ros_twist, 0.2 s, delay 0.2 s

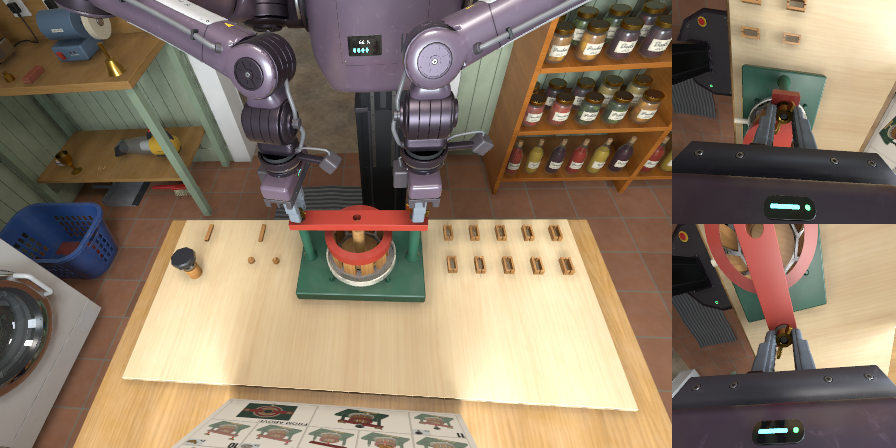R 402 -165 202, 0 -1 -100, 99 -17 0, 19. L 404 60 201, 0 0 -100, 100 3 0, 19. Base. Camera 832 -1 728, -60 -13 -79, -7 99 -11

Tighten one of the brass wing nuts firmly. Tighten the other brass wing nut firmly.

right_twist: {linear: {x: 0.000, y: 0.000, z: 0.000}, angular: {x: -0.01, y: 0.02, z: -2.15}}
right_gripper: {position: 0.000}
left_twist: {linear: {x: 0.000, y: 0.000, z: 0.000}, angular: {x: 0.00, y: 0.00, z: -2.19}}
left_gripper: {position: 0.000}
cmd_vel: {linear: {x: 0.000, y: 0.000}, angular: {z: 0.00}}
